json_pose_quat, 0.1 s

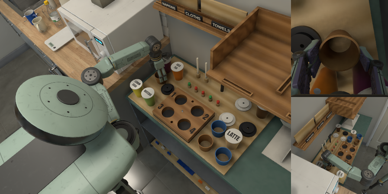R 677 293 70, 0 0 -100, 34 94 0, 69. Base. Camera 153 -484 1128, 27 55 -79, 72 -66 -21
{"arm": {"position": [0.677, 0.293, 0.070], "rotation": [0.001, 0.170, 0.985, 0.001], "gripper": 0.069}, "base": [0.000, 0.000, 0.000]}

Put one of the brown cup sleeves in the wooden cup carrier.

{"arm": {"position": [0.676, 0.285, 0.086], "rotation": [0.001, 0.196, 0.981, 0.001], "gripper": 0.067}}
